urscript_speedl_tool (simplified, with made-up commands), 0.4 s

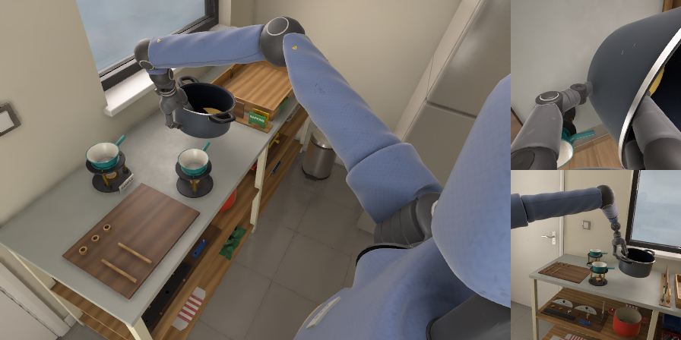R -231 797 1015, 16 96 25, 61 -29 73, 0, tips 0 -14 177, 15 6 177, -15 7 177. Base. Camera 1825, 6 72 69, 100 -8 0

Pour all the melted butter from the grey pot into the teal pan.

speedl(in_tool([0.005, -0.006, -0.229, 0.39, 0.03, 0.36]), a=5)
rq_move(255)
set_thumb([0.000, 0.000, 0.000])
set_index([0.000, 0.000, 0.000])
set_middle([0.000, 0.000, 0.000])
set_base([0.000, 0.000, 0.000])
